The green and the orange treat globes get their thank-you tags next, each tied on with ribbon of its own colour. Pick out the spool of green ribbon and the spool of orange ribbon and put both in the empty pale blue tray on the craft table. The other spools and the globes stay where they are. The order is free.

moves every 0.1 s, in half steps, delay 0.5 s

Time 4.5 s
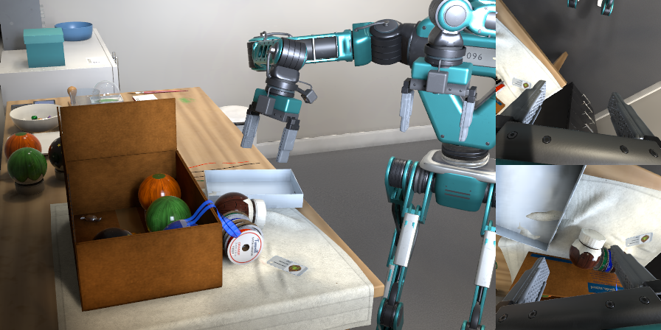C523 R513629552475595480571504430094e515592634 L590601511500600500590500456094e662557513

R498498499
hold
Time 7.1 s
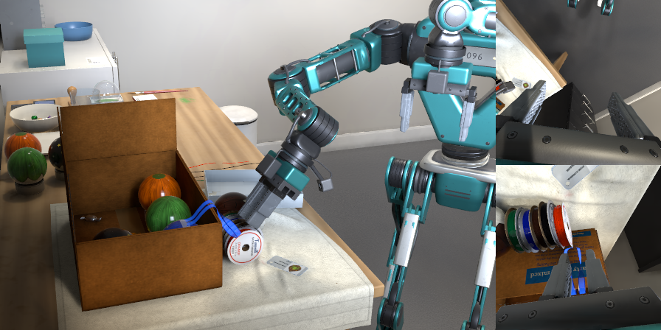C523 R503644499442577473542500409024e529602587 L589601511500600500590500456094e662557513

R530500512
R537502515
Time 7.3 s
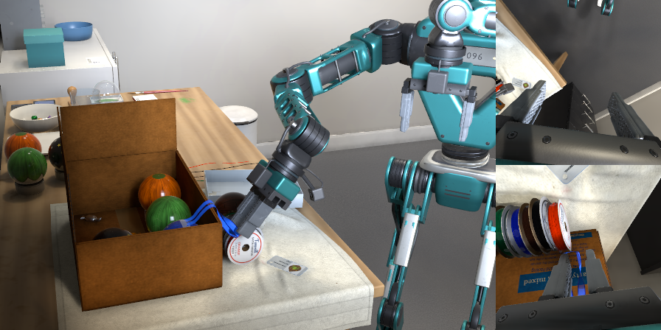C523 R500647498442577473542500409024e530603587 L590601511500600500590500456094e662557513

R541504517
R541506517
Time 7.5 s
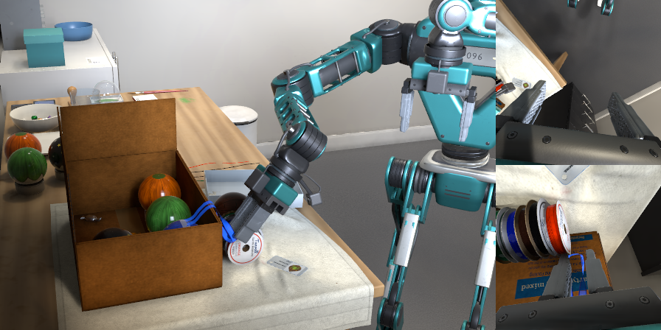C523 R501648498441576472542500409024e530603587 L590601511500600500590500456094e662557513

R538508518
R535510519
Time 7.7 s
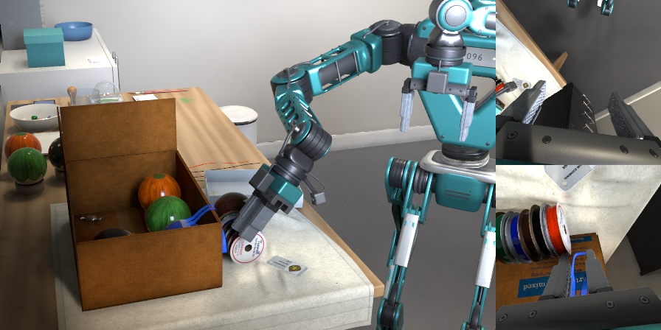C523 R504647499441576472542500409024e529603588 L590601511500600500590500456094e662557513

R529510514
R521506511
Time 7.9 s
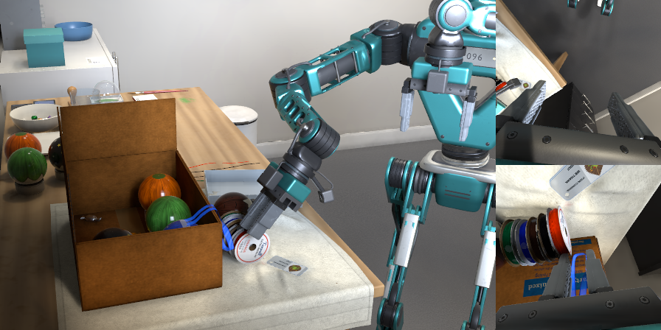C523 R508647501441576472542500409024e529604589 L590601511500600500590500456094e662557513

R514490508
R508474508
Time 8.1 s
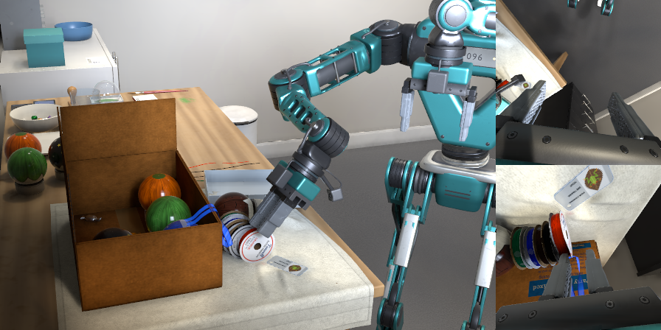C523 R512647503441576472542500409024e528604590 L590601511500600500590500456094e662557513

R498476521
R492492536
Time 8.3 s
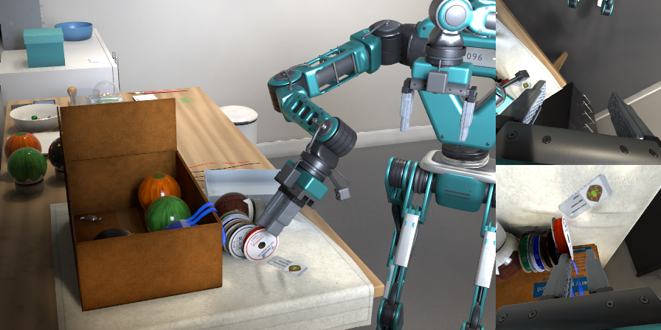C523 R516648504441576472542500409024e528605590 L590601511500600500590500456094e662557513

R493500527
hold
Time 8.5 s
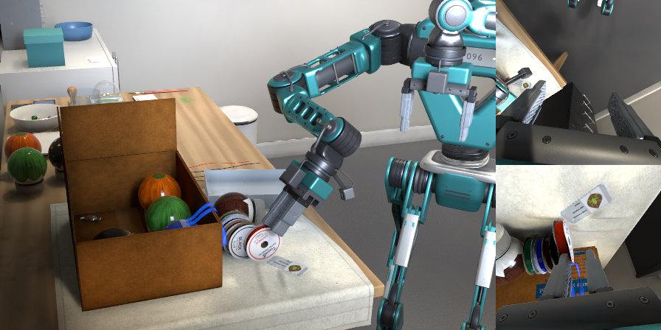C523 R517647505442576473542500409024e528605591 L589601511500600500590500456094e662557513

hold
hold
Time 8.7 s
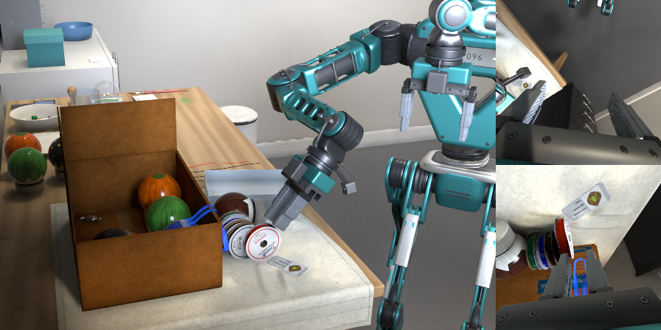C523 R518644507442576472542500409024e527604592 L590601511500600500590500456094e662557513

R502528501e503504499
R504552502
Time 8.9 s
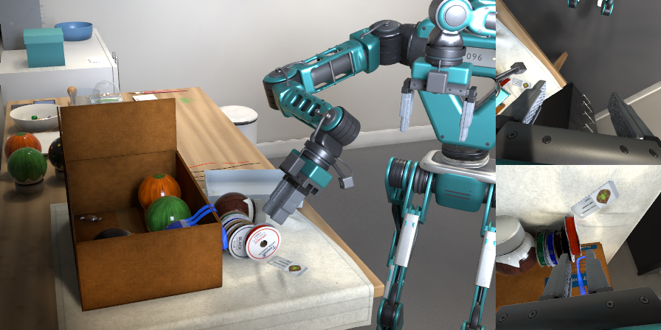C523 R517644511442576472542500409024e525604595 L589601511500600500590500456094e662557513

R502550501
R502532501500500500497
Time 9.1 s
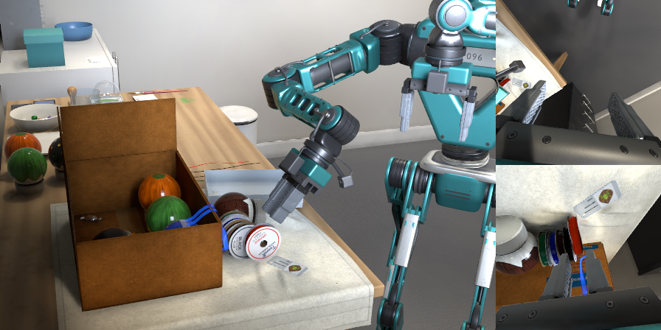C523 R517644511442576473542500409024e525604595 L590601511500600500590500456094e662557513

R502516501
R500506500
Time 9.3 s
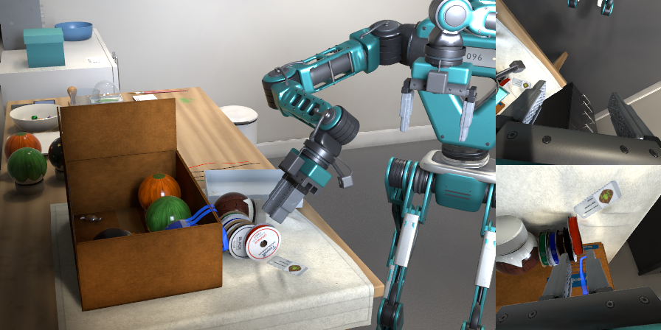C523 R517647511442576473542500409024e525605595 L590601511500600500590500456094e662557513

R500502500500500500497
hold
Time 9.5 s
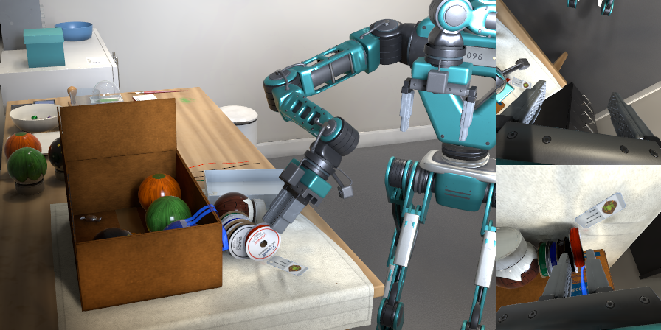C523 R517653511442576473542500409024e526607596 L589601511500600500590500456094e662557513

R500500500500500500497
hold
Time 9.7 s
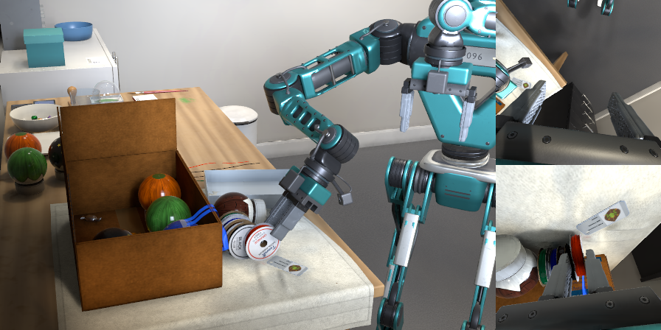C523 R517654511441576473542500409021e526608596 L590601511500600500590500456094e662557513

R500500500500500500497
hold
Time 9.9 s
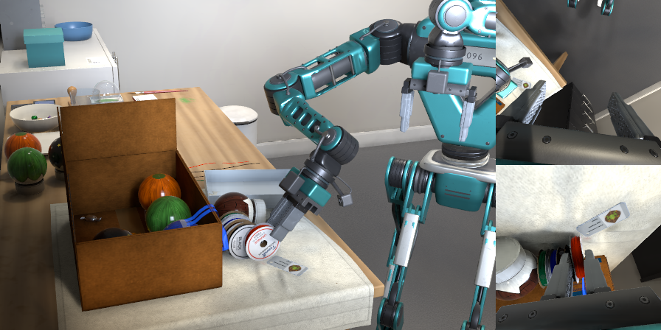C523 R517655511441576473542500409018e526608596 L590601511500600500590500456094e662557513

R500500500500500500497
R500500500501500498497
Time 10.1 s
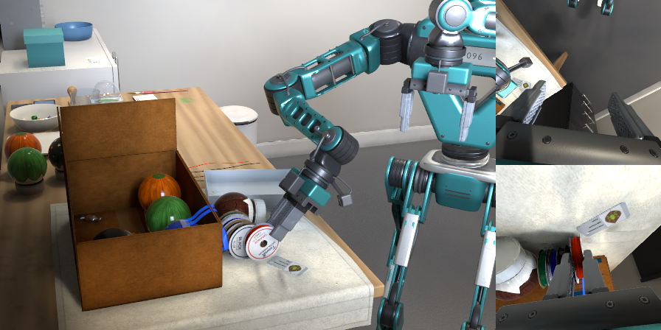C523 R517655511441576473542500409015e526608596 L590601511500600500590500456094e662557513

R500500500501500498497
R500500500500500500497
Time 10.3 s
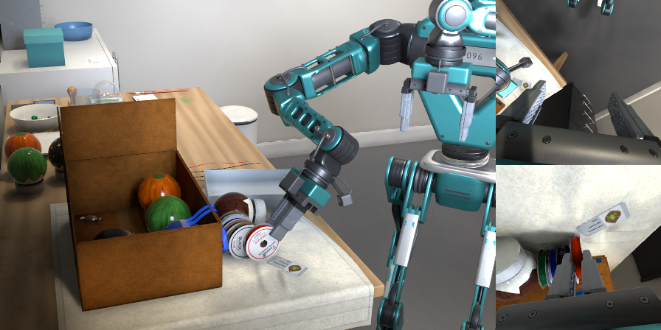C523 R517655511441576473542500409015e526608596 L590601511500600500590500456094e662557513

R502496501
R515472506500500500497
R530444512
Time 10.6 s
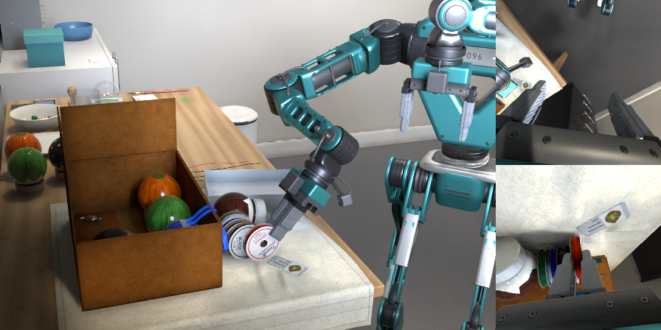C523 R517655511442577473542500409015e526608596 L590601511500600500590500456094e662557513

R540426519504496502500
R541422526509494504500e492466494
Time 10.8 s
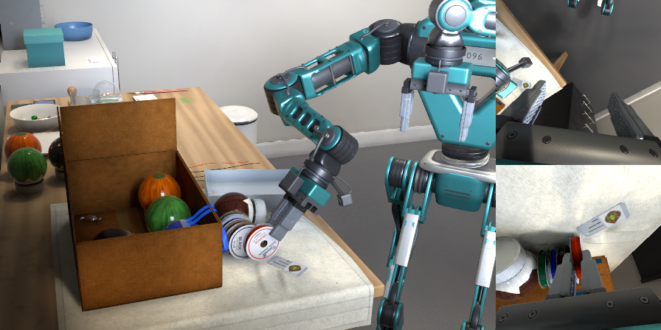C523 R517655511442577473542500409015e526608596 L590601511500600500590500456094e662557513

R529428538519488506500e487458501
R515438552527482509500e484464513
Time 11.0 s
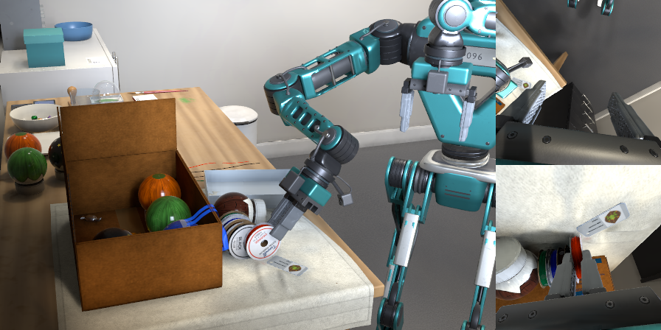C523 R519652511442577473542500409015e526607596 L589601511500600500590500456094e662557513

R494460567529480508500e481474531
R476482577529480508500e473476554
